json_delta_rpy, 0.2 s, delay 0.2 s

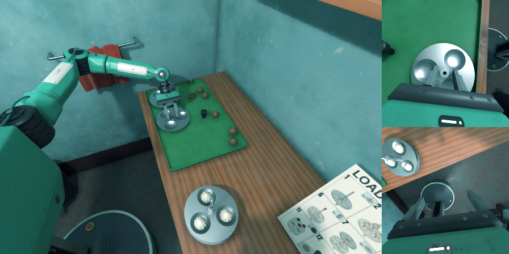R 451 -217 303, 0 0 -100, 0 -100 0, 110. L 505 495 39, 9 -52 -85, -98 -18 1, 36. Base. Camera 517 -195 706, 7 66 -74, 99 -16 -4

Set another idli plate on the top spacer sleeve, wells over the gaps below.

{"left": {"rotation": {"roll": 0.0, "pitch": -0.2, "yaw": -0.1}}}
